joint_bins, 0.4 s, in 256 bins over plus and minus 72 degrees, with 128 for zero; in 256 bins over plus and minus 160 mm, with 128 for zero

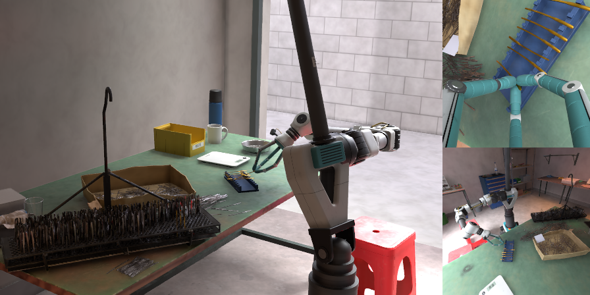R joints 75 79 -61 95 -55 58 -63, 641 -275 74, 32 67 -67, -29 -60 -75, 2, tips 0 -6 199, 6 3 200, -8 4 200. Torso joints 134. Base. Camera -1056 1460 843, 71 -65 -27, -67 -74 1

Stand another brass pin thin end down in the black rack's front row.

128 128 128 128 128 128 128 0 128 128 128 128 128 128 128 128 128 128 128 128 128
